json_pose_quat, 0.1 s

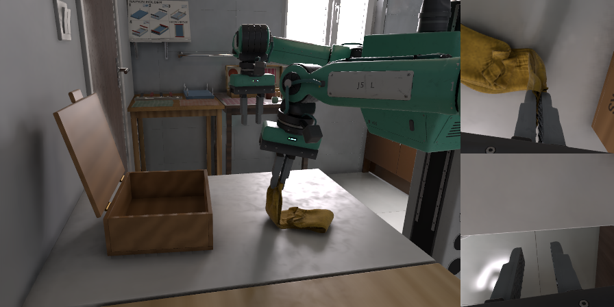R 539 -82 170, 0 -1 -100, 100 -1 0, 30. L 575 173 91, 14 -13 -98, 93 -31 18, 4. Base. Camera 866 763 361, -29 -91 -30, -95 30 1
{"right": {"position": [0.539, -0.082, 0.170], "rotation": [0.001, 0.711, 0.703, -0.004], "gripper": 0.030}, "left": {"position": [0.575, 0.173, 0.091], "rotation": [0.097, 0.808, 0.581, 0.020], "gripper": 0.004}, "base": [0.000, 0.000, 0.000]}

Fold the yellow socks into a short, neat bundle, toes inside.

{"right": {"position": [0.538, -0.082, 0.170], "rotation": [0.002, 0.711, 0.703, -0.004]}, "left": {"position": [0.537, 0.190, 0.092], "rotation": [0.139, 0.831, 0.537, 0.037], "gripper": 0.000}}
